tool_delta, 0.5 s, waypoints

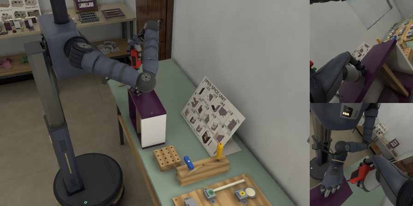R -105 784 1383, -2 100 -3, -76 1 65, 35, tips 10 21 124, 24 69 125, 6 72 125, -13 69 121, -28 66 110. L -88 966 1287, 48 86 -15, -81 51 28, 0, tips 14 -48 121, 24 -48 125, 6 -54 127, -10 -41 63, -21 -40 57. Base. Camera 2086, 0 63 78, 100 -1 0

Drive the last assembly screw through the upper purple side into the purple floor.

R498497511500501503485t519554472i496473490m498480493r501493498l500500500 L498506513497500500500t502501501i498504498m500508496r500500500l500500500 B500500500
